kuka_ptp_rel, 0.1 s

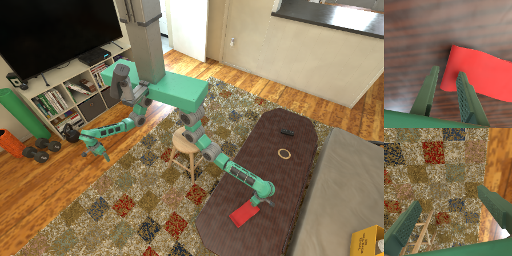R joints 14 -42 65 94 112 157 98, 330 -320 588, 0 0 -100, 0 -100 0, 104. L joints 75 8 40 47 39 -116 25, 145 760 461, 0 0 -100, 87 -48 0, 31. Torso joints 50. Base. Camera 716 570 1733, -60 -28 -75, -42 91 0

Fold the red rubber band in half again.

L: PTP_REL {A1 -0.03, A2 0.40, A3 -0.78, A4 -0.40, A5 -0.59, A6 1.14, A7 -0.57}
